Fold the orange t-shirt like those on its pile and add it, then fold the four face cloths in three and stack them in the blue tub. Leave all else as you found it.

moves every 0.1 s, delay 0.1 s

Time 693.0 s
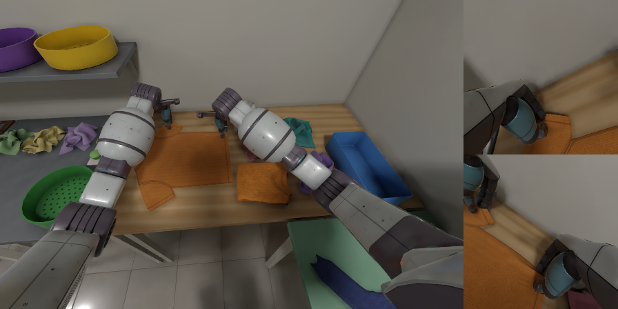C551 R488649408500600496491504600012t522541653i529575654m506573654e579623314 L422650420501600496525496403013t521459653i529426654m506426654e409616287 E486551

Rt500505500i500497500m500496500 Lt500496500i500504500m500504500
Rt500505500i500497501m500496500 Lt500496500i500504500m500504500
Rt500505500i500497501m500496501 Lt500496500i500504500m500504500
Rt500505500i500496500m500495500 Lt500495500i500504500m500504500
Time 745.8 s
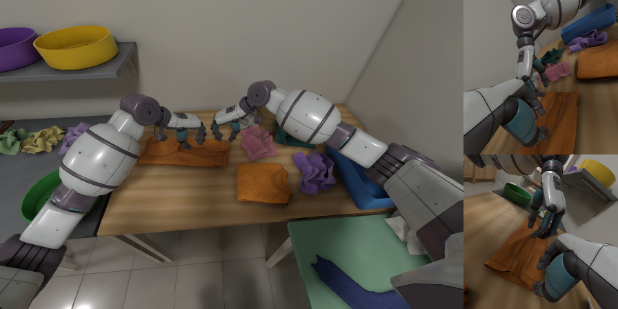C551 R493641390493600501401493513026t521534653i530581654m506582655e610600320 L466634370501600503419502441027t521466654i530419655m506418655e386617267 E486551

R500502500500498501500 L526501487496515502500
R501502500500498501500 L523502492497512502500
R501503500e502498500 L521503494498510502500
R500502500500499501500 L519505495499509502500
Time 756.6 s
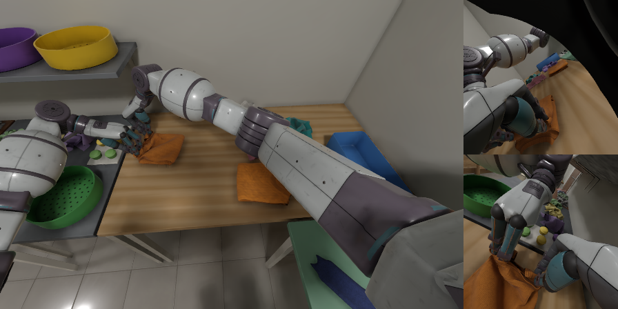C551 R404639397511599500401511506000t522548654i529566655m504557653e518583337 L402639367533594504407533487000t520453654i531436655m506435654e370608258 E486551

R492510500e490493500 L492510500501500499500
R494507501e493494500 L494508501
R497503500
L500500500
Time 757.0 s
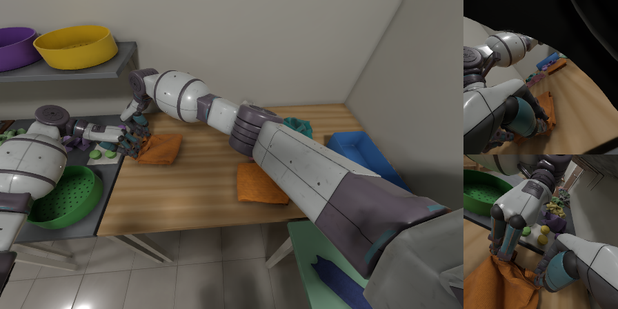C551 R402642397512599499401512506000t522548654i529566655m504557653e515581337 L400642367534594505407534487000t520453654i531436655m506435654e370608258 E486551

hold
hold
hold
hold
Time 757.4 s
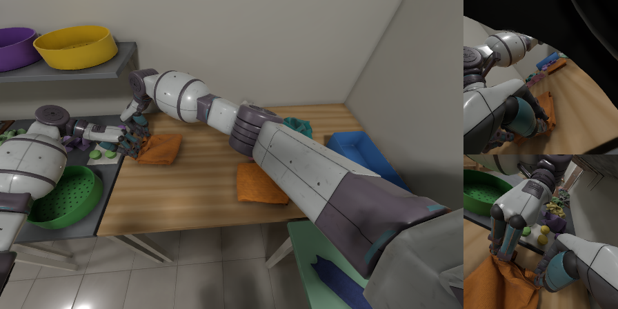C551 R402641397512599499401512506000t522548654i529566655m504557653e515581337 L400642367534594505407534487000t520453654i531436655m506435654e370608258 E486551

R504497500500500501500 L504497500
R509493500500500502500 L509493499
R514491500500500503500 L514490498500500501500
R516490499500500504500 L515489498499500502500
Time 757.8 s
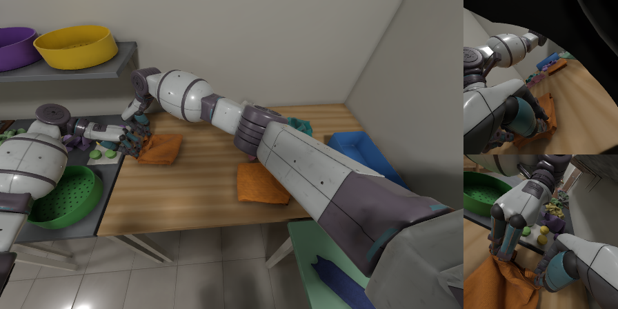C551 R405639397510600500401510506000t522548654i529566655m504557653e521583338 L403640367533594505407533487000t520453654i531436655m506435654e370609257 E486551

R516491499500500504500 L515490498499500502500
R514492499500500504500 L513491498500500502500
R509496500500500504500 L508496499500500502500
R504499500 L504499500
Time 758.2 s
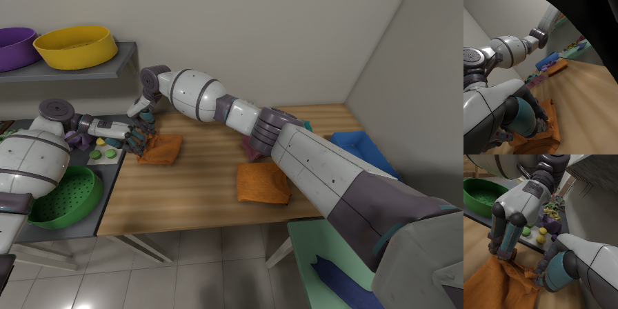C551 R410636397503600500400503506000t522548654i529566655m504557653e530586340 L408637366530595504405530487000t520453654i531436655m506435654e370609257 E486551

R500504500 L500504500
R497508500499500499500 L497508499
R495511500 L495510499
R494510500500500499500 L494510500
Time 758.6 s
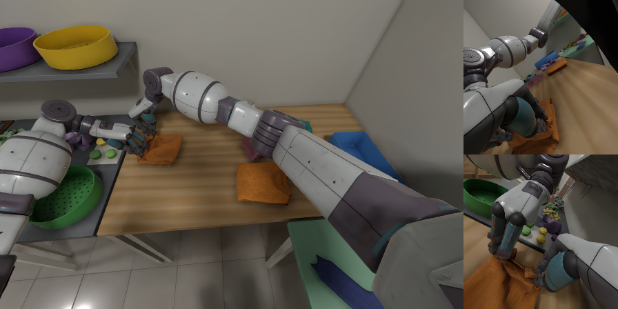C551 R410639397504600499400504506000t522548654i529566655m504557653e529587339 L408639366530595504405530487000t520453654i531436655m506435654e370609256 E486551

R494510500500500499500 L494510500
R494508500500500499500 L495509499
R496505500 L497506499500500501500
hold
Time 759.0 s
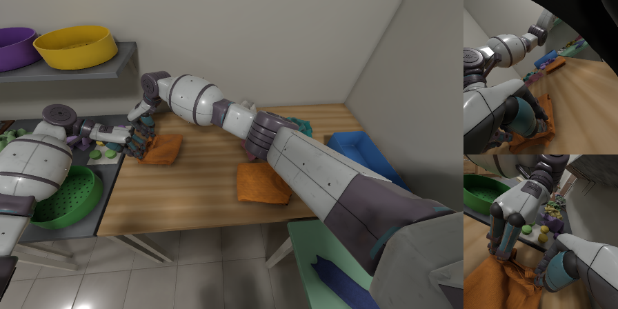C551 R408642397505600499400505506000t522548654i529566655m504557653e525587338 L406643366529595504405530487000t520453654i531436655m506435654e370610256 E486551

hold
hold
hold
hold
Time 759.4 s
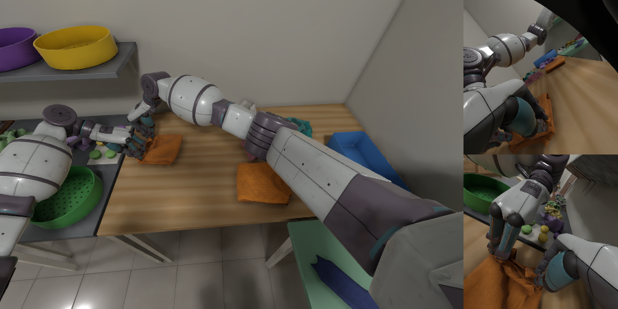C551 R408642397505600500400505506000t522548654i529566655m504557653e525587338 L405643366529596504405529487000t520453654i531436655m506435654e370610256 E486551

Rt503532486i499478490m502495497 Lt505465485i498521490m501508495
Rt501512494i500496497m501508500 Lt503486493i499503497m500496498
Rt499488499i499515500m500524502 Lt502511499i500483500m500486500
Rt498479500i499521500m500528502 Lt502520500i501478500m500481501
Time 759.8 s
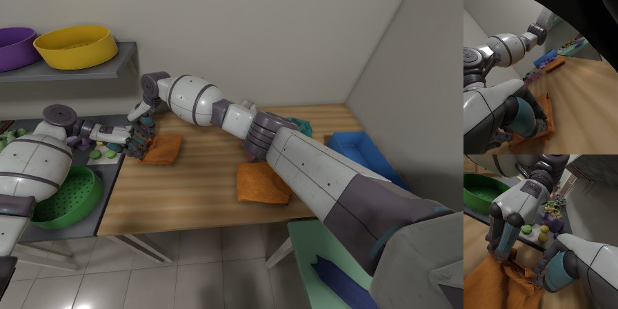C551 R408642397505600500400505506000t522549652i530569655m505566653e525587338 L405643366529596504405529487001t520452652i530432655m506429653e370610256 E486551

Rt499475501i499522499m501522501 Lt502524501i500476499m500480501
Rt500486500i500511499 Lt500513500i500488499m500489500
Rt500496500 Lt500504500i500497500
Ri500499500 Lt500499500
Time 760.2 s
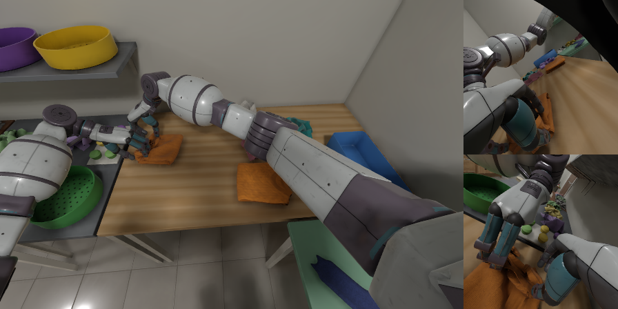C551 R408642397505600500400505506041t521527653i530589654m506588654e525587338 L405643366529596504405529487042t522473653i530411654m506411654e370610256 E486551

hold
Rt500501500
hold
hold
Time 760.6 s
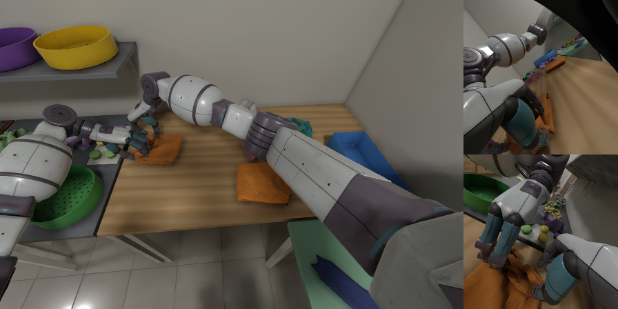C551 R408642397505600500400505506040t521528653i530588654m506588654e525587338 L405643366529596504405529487041t522472653i530412655m506411654e370610256 E486551

hold
hold
R500500499500500501500 L500499500500500502500
R501499498500500503500 L502498501499500505500
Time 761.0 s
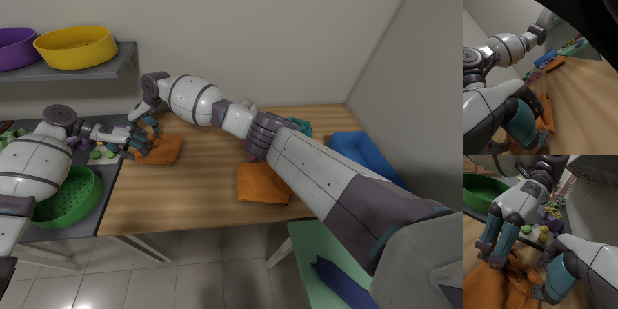C551 R408642397504600500400504506040t521528653i530588654m506588654e526587338 L405643366528596504405528487040t522472653i530412655m506411654e370610256 E486551

R502498497500500505500 L503497501499500508500
R503498497501500506500 L504497501499500510500
R502498497501500507500 L503497501498500512500
R502498497500500508500 L503497500498500513500
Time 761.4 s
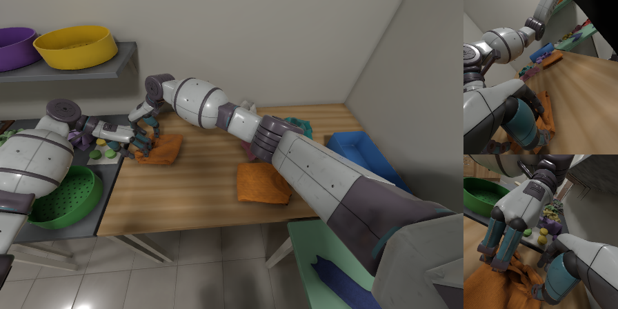C551 R408641396496600501400496506040t521528653i530588654m506588654e531591337 L406642366514599502402514486040t522472653i530412655m506411654e369607257 E486551

R502499497500500509500 L503498501498500515500e494488506
R502499497501500511500e519515495 L504498501498500517500
R500500498501500510500 L502499502498500516500
R496501499500500508500 L498500502498500512500
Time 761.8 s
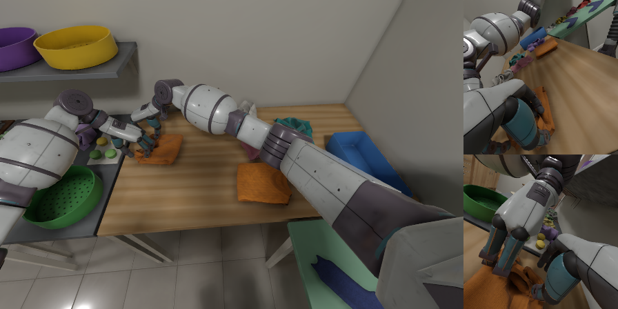C551 R408640395482598502402482506040t521528653i530588654m506588654e538597335 L406642367491600499401491486040t522472653i530412655m506411654e367602261 E486551

R489504499 L490503502499500507500
R479504499500500502500 L480504504
R471502498 L473505504
R470503499 L470503503
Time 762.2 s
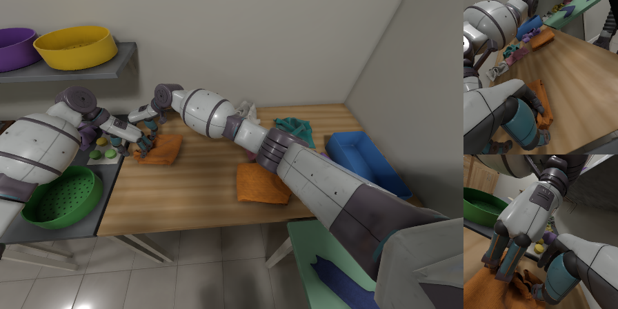C551 R400642394478598501403478506040t521528653i530588654m506588654e532598333 L399643368485599498402485486040t522472653i530412655m506411654e366600262 E486551

R472501501 L471501502
R475501502 L474501501
R481500501 L481500501500500498500
R491499501501500502500 L489498501501500495500
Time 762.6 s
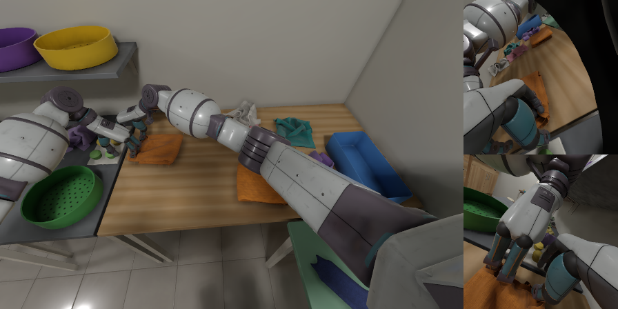C551 R390642394478598501403478506040t521528653i530588654m506588654e520595332 L388644368487599498402486486040t522472653i530412655m506411654e365598261 E486551

R500495501501500503500 L497495500501500492500
R507493500500500503500 L502492499501500490500
R508489500500500503500 L503490500501500490500
R509490500500500503500e517503504 L504490500501500492500
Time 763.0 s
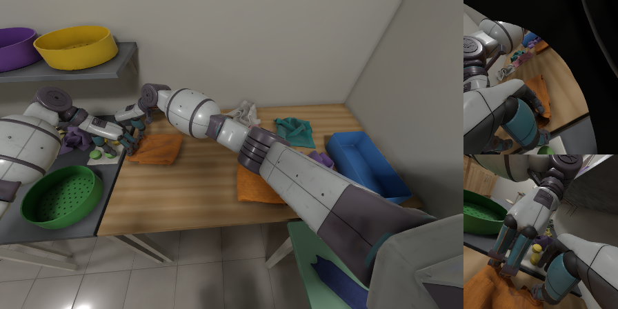C551 R391639395474597502404474506040t521528653i530588654m506588654e523596332 L388640369500600500401500486040t522472653i530412655m506411654e365599261 E486551

R509490499500500503500 L505490500501500493500
R511491500500500502500 L506491500501500493500
R508492500500500502500 L506492500501500495500
R505497500
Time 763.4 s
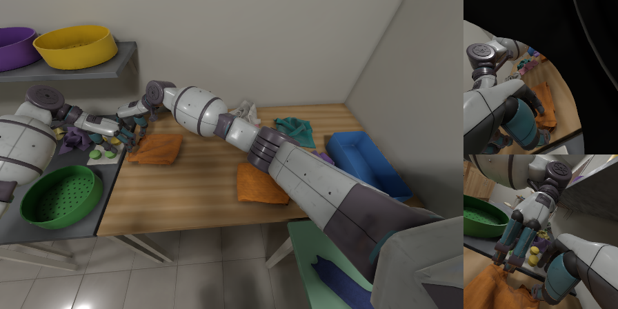C551 R395635395471596502405471506040t521528653i530588654m506588654e529597334 L391636368509600502401509486040t522472653i530412655m506411654e365600260 E486551

L501500499500500499500
R499500500 L499501500
hold
hold
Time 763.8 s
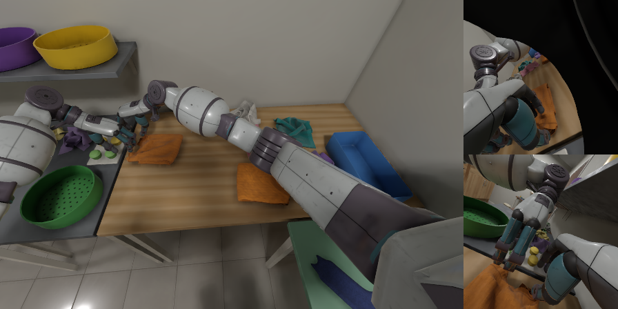C551 R395635394470595502405470506040t521528653i530588654m506588654e530597333 L391636368510599502401510486040t522472653i530412655m506411654e365600260 E486551

hold
R507499501500501500500t500502500i500499500m500499500 L507498500t500498500i500503500m500501500
R513498502t500501500i500501500m500501500 L514497501500500501500t500499500i500501500m500499500
R519498503500502499500t500508498i500496499m500497499 L520496501t500492499i500505499m500502500
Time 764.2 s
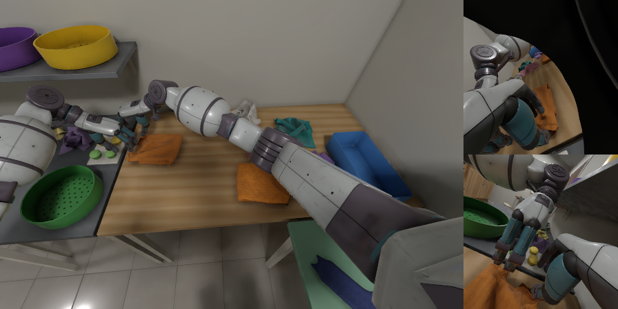C551 R398635395471596502405470506038t522529653i530588654m506588654e533598334 L394636369509600502401510486038t522471653i530414655m506412654e366600260 E486551

R523498504500503499500t500501500i500500501m500499500 L523496502499500502500t500499500i500501500m500501500
R527498504500504499500i500501500m500500501 L527496502t500499500i500501500m499500500e504501504
R531499503499504500500t501510498i500494499m500497499 L531497502500500502500t500492498i500506499m500503499e504502504
R535499502499504500500t500499500i500498500m500499500 L535498502500500502500t500501500i499500500m500501500
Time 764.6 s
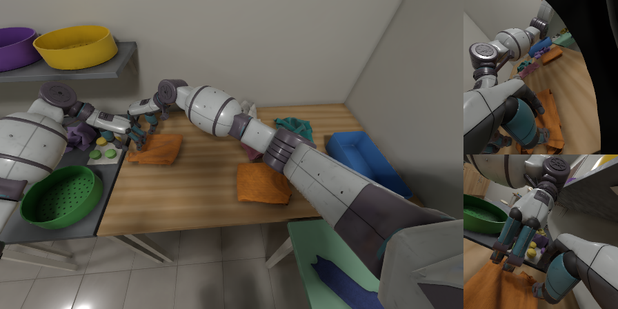C551 R408634396472596504405471511033t522533653i530586654m506587654e544600334 L405634369507600501401507486032t522467653i530416654m505413654e367601262 E486551

R537501501499504499500t500502500i500498500m500498500 L538499501500500502500t500499500i500501500
R537500501500503498500t500508499i500495499m500496500 L539500501499500505500t500505501i500496501m500501501
R536503499500501497500t500497501i500501500m500499500e532499500 L539503501499500508500
R533506497499500497500 L536505501499500509500
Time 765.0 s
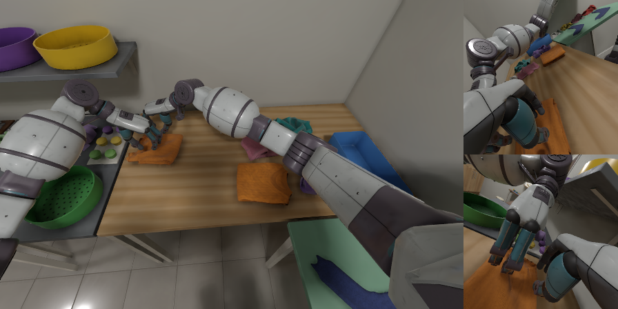C551 R424634397474596505405474516023t522539652i530581653m506583654e558602334 L421635370499600500401499486033t522468653i530415655m506415655e371603266 E486551

R530507497499499497500 L532506500499500508500
R525508496 L528508499499500507500
R521507496499500498500 L522507499499500506500
R517506496 L518506500499500505500
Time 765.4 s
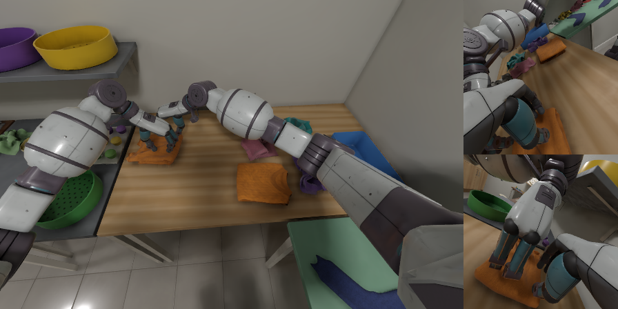C551 R435637395477597504404477515033t521531653i530585654m506585654e568603332 L432638369487599498402487486034t522469653i530415655m506415655e376604270 E486551

R513505497 L515505500500500504500
R507503498500500499500
L502501499
hold
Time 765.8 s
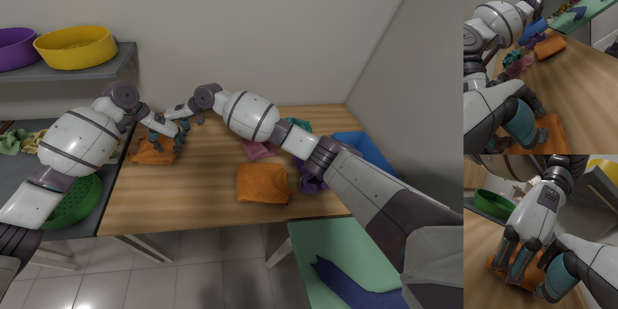C551 R439639394478598504404478516033t521531653i530585654m506585654e571604331 L436639369484599498402484486034t522469653i530415655m506415655e377605272 E486551

L500500500
hold
R501500501 L501500501
R502500501 L502500500 B500502500
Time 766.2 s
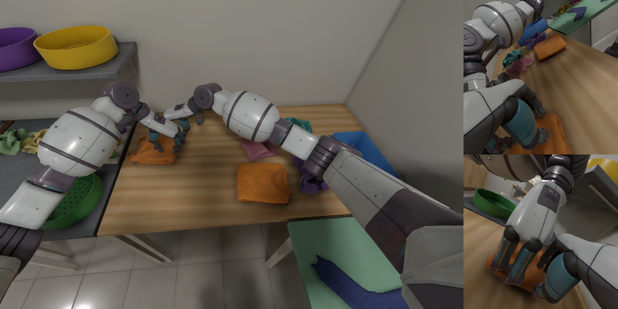C551 R439639394478598504404478516033t521531653i530585654m506585654e571604331 L436639370484599498402484486034t522469653i530415655m506415655e378605272 E486551

R503500501 L503500500 B500503500
R504500500 L504500500 B500504500
R505500500 L505500501 B501505500
R507500501 L507500501 B501506500
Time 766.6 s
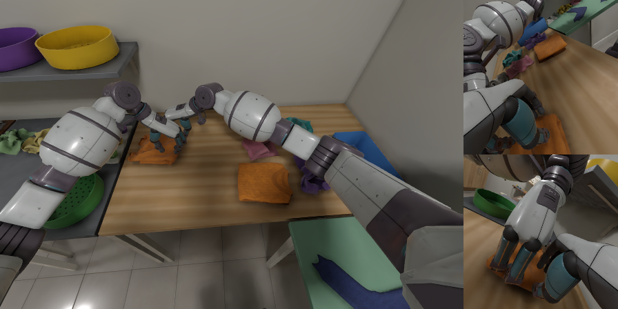C551 R441639394478598504404478516033t521531653i530585654m506585654e573604331 L438639370484599498402484486034t522469653i530415655m506415655e378605273 E486551

R507501502 L507501502 B501507500
R508501501 L508501502 B501509500
R509500501 L509500501 B501510500
R510500501 L510500501 B501511500
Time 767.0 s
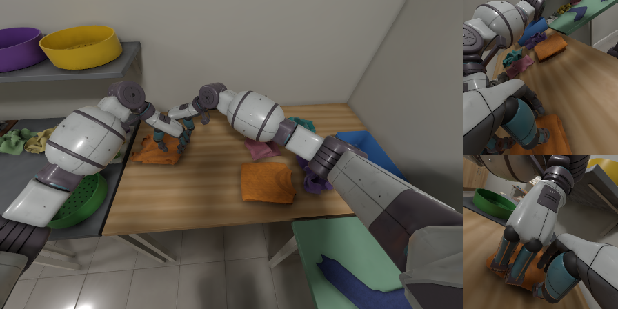C551 R444639395478598504404478516033t521531653i530585654m506585654e575604331 L441639370484599498402484486034t522469653i530415655m506415655e380606274 E486551

R511500501 L511500501 B501511500
R513500502 L513500502 B501512500
R514500503 L514500502 B501513500
R514500503 L514500502 B501514500
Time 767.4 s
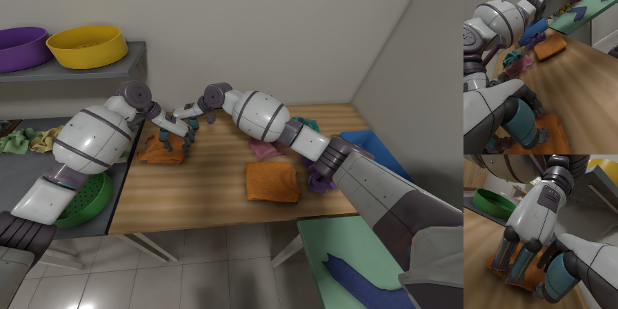C551 R449639396478598504404478516033t521531653i530585654m506585654e579604330 L447639371484599498402484486034t522469653i530415655m506415655e383606276 E486551

R513500502 L513499503 B501515500
R514500502e512496499 L514500503 B501515500
R516500503 L516500502 B502515500
R517499503 L517500502 B502516500
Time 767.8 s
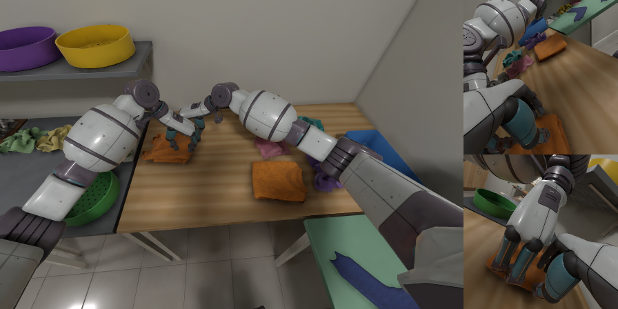C551 R456639397478598504404478516033t521531653i530585654m506585654e585603329 L453639372484599498402484486034t522469653i530415655m506415655e386607279 E486551

R517501502 L517500503 B501517500
R517501503 L516500503 B501517500
R516500503 L516500502 B502517500
R517499503 L517500503 B502518500
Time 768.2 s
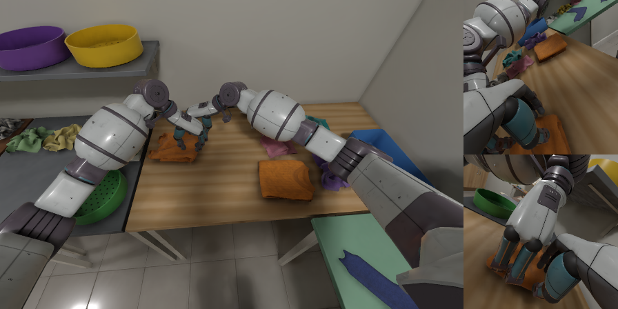C551 R463639398478598504404478516033t522531653i530585654m506585654e589603328 L460639373484599498402484486034t522469653i530415655m506415655e390608282 E486551

R518500503 L518500504 B502518500
R517500503 L518500503 B501517500
R517500503 L517500502 B501517500
R518500502 L518500502 B501517500
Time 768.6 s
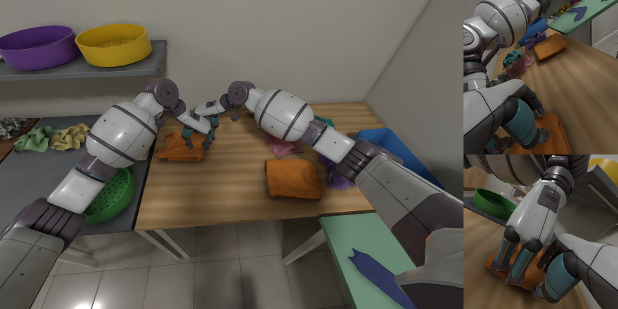C551 R470639399478598504404478516033t522531653i530585654m506585654e594602326 L467639374484599498402484486034t522469653i530415655m506415655e395608284 E486551

R517500502 L517500503 B502517500
R516500503 L516501503 B502517500
R516501504 L516500503 B502517500
R516501503 L516500502 B501516500
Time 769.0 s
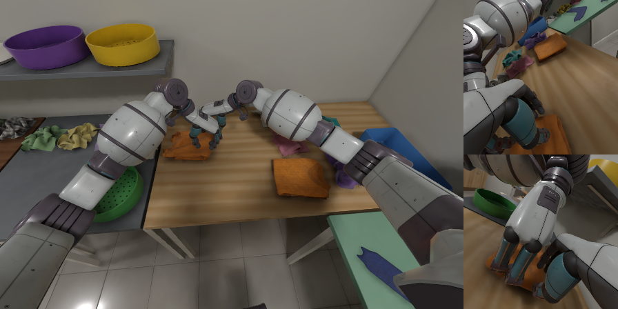C551 R477639400478598504404478516033t522531653i530585654m506585654e599602324 L474639376484599498402484486034t522469653i530415655m506415655e399608287 E486551

R516500502 L516500502 B501515500
R516499502e511496498 L516500502 B501515500
R514499502e510495499 L514499502e506497507 B502514500
R512501502 L512500502 B502513500
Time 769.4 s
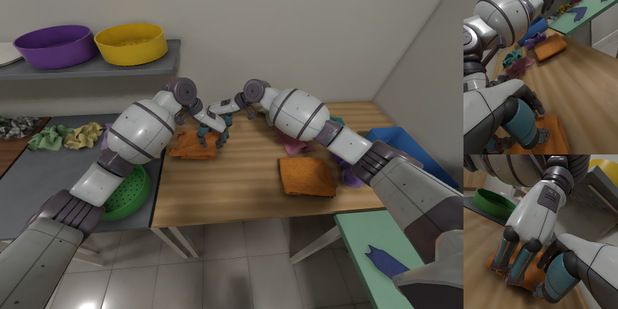C551 R484639401478598504404478516033t522531653i530585654m506585654e603600323 L481639377484599498402484486034t522469653i530415655m506415655e402608290 E486551

R512501503 L512500503 B501513500
R513501502 L512501502 B501512500
R511499501 L511499501 B501511500
R510499501 L510499501 B501510500
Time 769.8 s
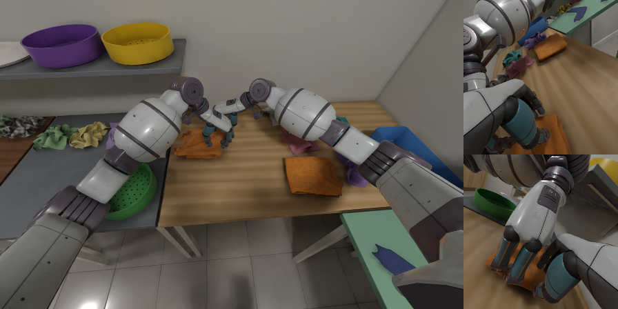C551 R489639402478598504404478516033t522531653i530585654m506585654e607600322 L486639378484599498402484486034t522469653i530415655m506415655e406608292 E486551

R509501502 L509501501 B500509500
R508500502 L508500501 B501508500
R507500501 L507500501 B501507500
R505500501 L506500501 B501506500
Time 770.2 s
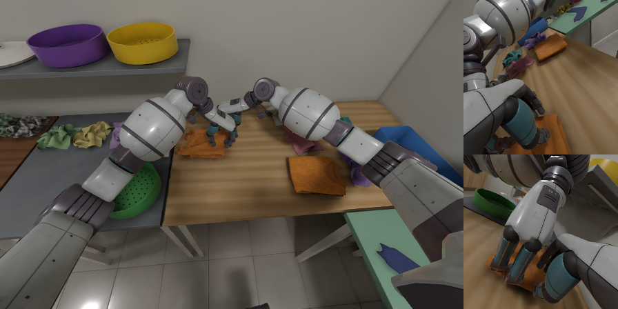C551 R492639403479598504404478516033t521531653i530585654m506585654e608600321 L489639378484599498402484486034t522469653i530415655m506415655e408608293 E486551

R504501501 L504501501 B500504500
R503500500 L503500501 B500503500
R503500500 L502500500
hold
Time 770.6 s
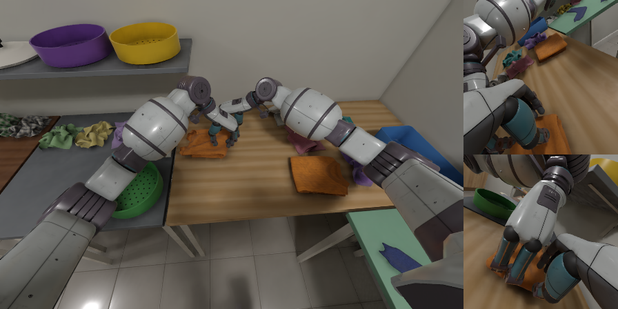C551 R493639403479598504404478516033t522531653i530585654m506585654e609599320 L491639378484599498402484486034t522469653i530415655m506415655e409608294 E486551

hold
hold
Re498504498
Re492514495
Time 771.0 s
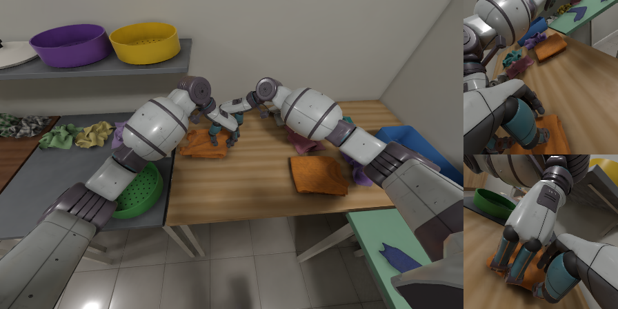C551 R494639403478598504404478516033t521531653i530585654m506585654e609600320 L490639378484599498402484486034t522469653i530415655m506415655e409608293 E486551

Re486523491
Re482527489
Re480526489
Re479526490
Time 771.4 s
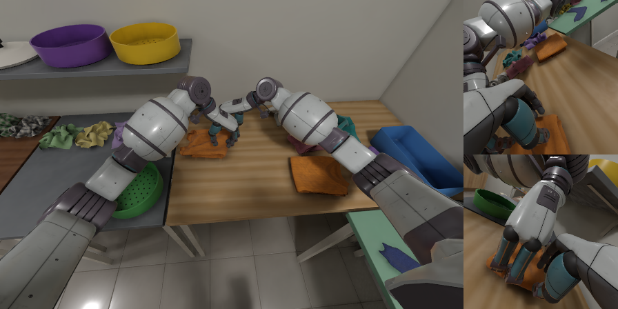C551 R494639403478597504404478516033t522531653i530585654m506585654e602611316 L490639378484599498402484486034t522469653i530415655m506415655e409608293 E486551

Re477525490
Re475524490
Re479518492
hold
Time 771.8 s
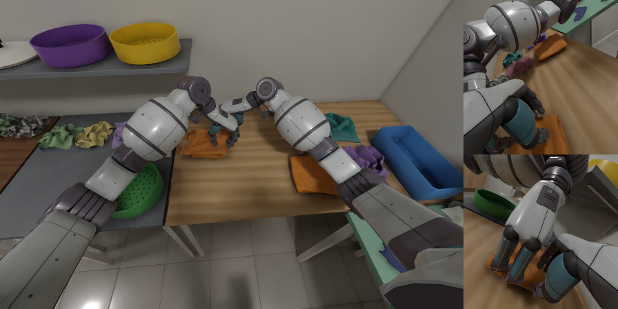C551 R494639403478597504404478516033t522531653i530585654m506585654e593620311 L490639378484599498402484486034t522469653i530415655m506415655e409608293 E486551

hold
hold
R500502500 L501502500
R500504500 L501505500
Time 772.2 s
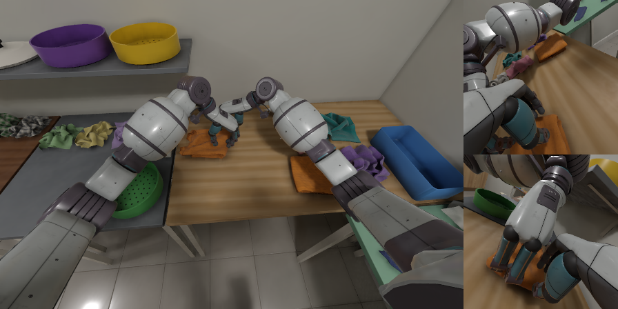C551 R494639403478598504404478516033t522531653i530585654m506585654e592621311 L491639378484599498402484486034t522469653i530415655m506415655e409608293 E486551

R500507500 L501508500
R500509501 L501510501
R500511501 L502511501
R500511500 L502512500
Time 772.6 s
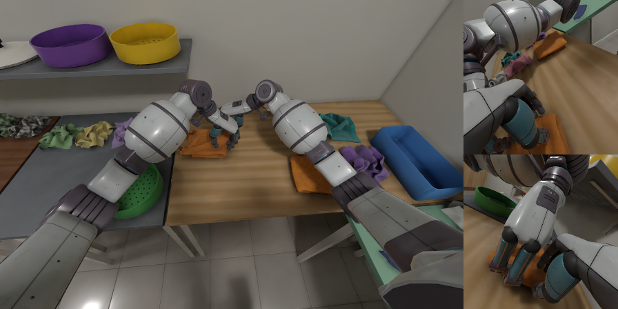C551 R494643403479598504404478516033t522531653i530585654m506585654e592621310 L491643378484599498402484486034t522469653i530415655m506415655e410609293 E486551

R500511500 L502512500
R500510501 L501511500500501500500
R499508501 L501508500
R499506500 L501507500
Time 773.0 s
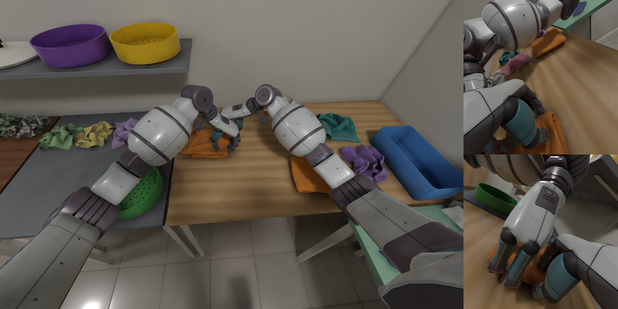C551 R494647404478598504404478516033t522531653i530585654m506585654e591623310 L492647378484599498402484487033t522469653i530415655m506416654e411611292 E486551

hold
hold
Rm500501501 Lm500498501
Ri500500501 Lt499500500m500497501
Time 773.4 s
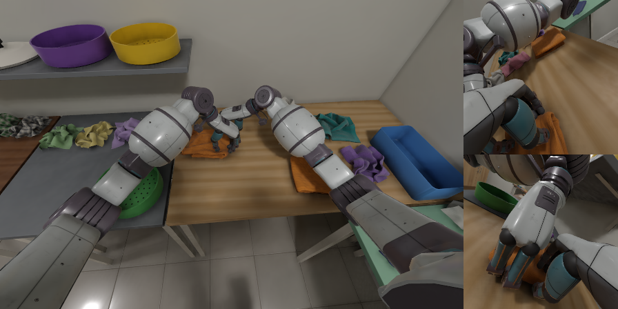C551 R494647404479598504404478516033t521531653i530585654m506585654e591623310 L492648379484599498402484487033t522469653i530415655m506417654e411611292 E486551

Rt500502500m500499500 Lt500498500i500503500m500500501
Rt500505500i500496500m500495500 Lt500495500i500506499m500504500
Ri500493500m500495500 L499502500i500507499
R498501501t500504500m500495500 L498501500t500496500i500506500m500504501
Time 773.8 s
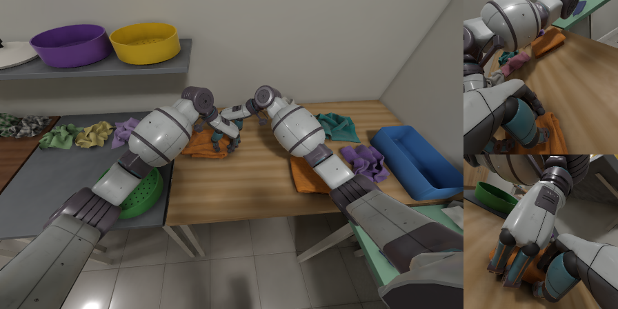C551 R494647404479598504404478516026t521535653i530582655m506582655e591623310 L492648379484599498402484487026t522466653i530420654m506420654e411611292 E486551

Rt500504500i500494500m500494500 L498501500t500496500m500503501
Rt500504500i500493500m500494500 Lt500496500i500504500m500504501
R499501500t500504500i500493500m500494500 L499502500t500495500i500506500m500505500
Rt500505500i500492500m500494500 L498501500t500495500i500506500m500505500
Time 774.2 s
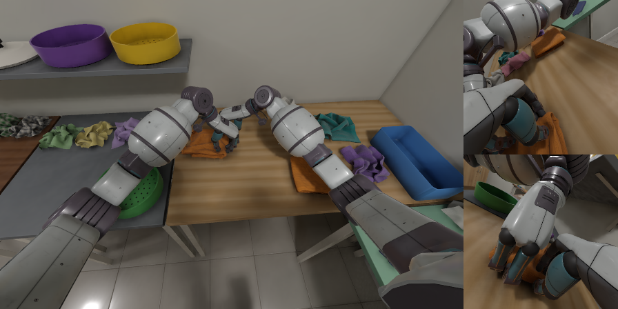C551 R493647404478598504404478516017t522538654i530576656m506576655e591623310 L491648379484599498402484487019t522463653i530425655m506424655e410611292 E486551

R499501500t499506500i500491499m500494500 Lt500494500i500506500m500505500
R499501501t499507499i500490498m500493499 L498501500t500494500i500507500m500505500
Rt499508499i500490499m500493499 L498502500t500493499i500507499m500506499
R498502501t500503499i500496499m500493499 L498502501t500497499i500508499m500506499
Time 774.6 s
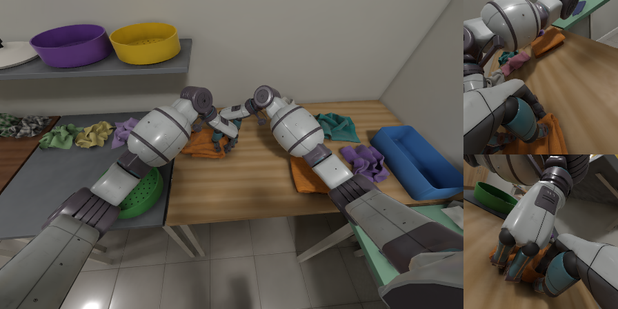C551 R493647404478598504404478516009t521540654i530569656m506570655e590623310 L491648379484599498402484487010t521460654i530430656m505429655e410611292 E486551

Ri500498498m500493499 Lt500497499i500509499m500506500
R499502500m500493499 Lm500506500
Rt500507499i500495499m500498499 Lm500506499
Rt501519495i499484496m501495497 Lt501496499i500503499m500502499
